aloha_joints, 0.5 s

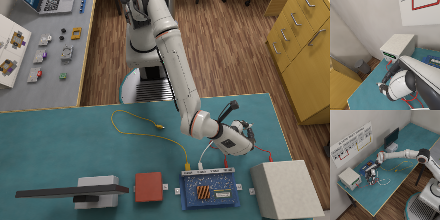R joints -16 41 78 40 66 -39, 646 403 124, -54 59 -60, 83 47 -30, 0, tips 23 56 175, 23 81 177, 9 64 88, -14 61 79, -31 59 72. Torso joints 465. Base. Camera 885 90 841, -44 -1 -90, 7 100 -4
[-0.277, 0.719, 1.367, 0.704, 1.144, -0.682, 0.00, 0.023, 0.056, 0.175, 0.023, 0.081, 0.177, 0.009, 0.064, 0.088, -0.014, 0.061, 0.079, -0.031, 0.059, 0.072, 0.465, 0.000, 0.000, 0.000]

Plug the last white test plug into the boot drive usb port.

[-0.159, 0.636, 1.488, 0.688, 1.183, -0.419, 0.00, 0.024, 0.072, 0.170, 0.025, 0.065, 0.171, 0.009, 0.064, 0.089, -0.014, 0.061, 0.079, -0.031, 0.060, 0.072, 0.465, 0.000, 0.000, 0.000]
